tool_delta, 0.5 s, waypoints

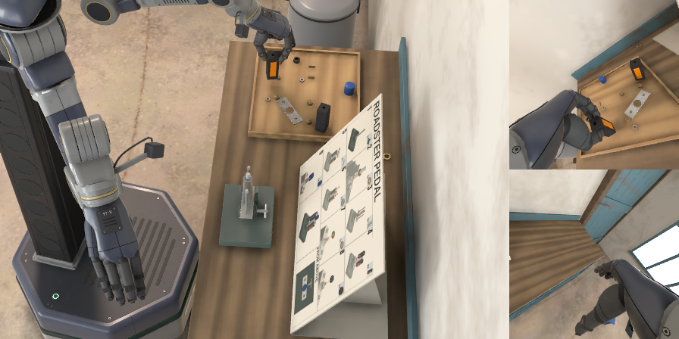R -196 1212 739, 0 100 0, 35 0 -94, 96, tips 15 -12 123, 21 106 124, 4 106 125, -13 107 122, -28 104 102. L 61 1419 1446, 0 100 1, -99 0 -13, 21, tips 15 -28 124, 23 -64 125, 7 -64 125, -10 -43 56, -22 -42 51. Base. Camera 1524, 1 79 61, 100 -1 0

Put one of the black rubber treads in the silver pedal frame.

R500500500 L580522467500501504486t502481494i499510497m499509496r500500500l500500500 B500500500
